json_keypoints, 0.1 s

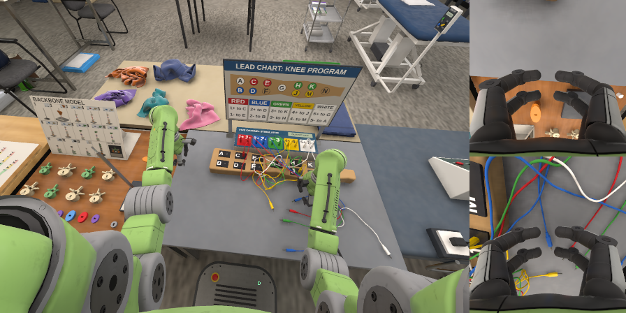R 458 -254 802, 0 0 -100, -97 -25 0, 19, tips 18 -17 130, 18 18 130, -18 18 130, -18 -18 130. L 552 301 846, 0 -1 -100, -100 -6 0, 19, tips 18 17 130, 18 -18 131, -18 -18 131, -18 18 131. Base. Camera 105 8 1544, 57 6 -82, 11 -99 0
{"right": {"points": [458.7, -254.4, 922.0, 477.2, -249.1, 802.0, 439.2, -259.1, 802.1], "thumb": [18.3, -17.3, 130.4], "index": [18.4, 18.0, 130.3], "middle": [-18.4, 17.6, 130.4], "ring": [-18.4, -17.9, 130.1]}, "left": {"points": [551.7, 302.0, 966.1, 532.3, 300.1, 846.1, 571.2, 302.5, 846.1], "thumb": [18.2, 17.4, 130.4], "index": [18.4, -17.6, 130.8], "middle": [-18.4, -18.0, 130.9], "ring": [-18.4, 17.5, 130.7]}, "base": [0.0, 0.0, 0.000]}

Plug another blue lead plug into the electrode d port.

{"right": {"points": [458.4, -252.4, 898.4, 476.2, -246.0, 778.3, 439.8, -260.5, 778.5], "thumb": [18.3, -17.4, 130.3], "index": [18.4, 17.9, 130.4], "middle": [-18.4, 18.3, 130.7], "ring": [-18.4, -18.2, 130.6]}, "left": {"points": [551.5, 302.0, 965.5, 532.0, 300.2, 845.5, 570.9, 302.5, 845.5], "thumb": [18.2, 17.8, 130.5], "index": [18.4, -18.1, 131.0], "middle": [-18.4, -18.2, 131.0], "ring": [-18.4, 17.5, 130.8]}, "base": [0.0, -0.1, -0.001]}
